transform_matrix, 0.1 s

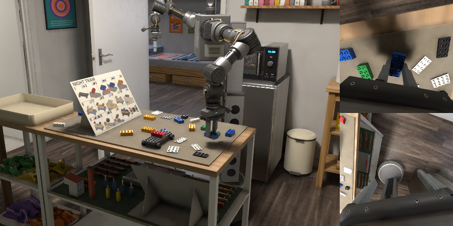R 404 -215 352, 0 0 -100, 0 -100 0, 110. L 127 720 64, 1 0 -100, 79 62 1, 31. Base. Camera 365 2262 637, -3 -96 -29, -100 3 0
right matrix: 1.000 -0.001 0.000 0.404 -0.001 -1.000 0.000 -0.215 0.000 0.000 -1.000 0.352; gripper: 0.110
left matrix: -0.616 0.788 0.006 0.127 0.788 0.616 0.003 0.720 -0.002 0.006 -1.000 0.064; gripper: 0.031
base: 0.000 0.000 0.000

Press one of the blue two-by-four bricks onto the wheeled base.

left matrix: -0.793 0.609 -0.004 0.165 0.609 0.793 0.003 0.721 0.005 0.000 -1.000 0.094; gripper: 0.021
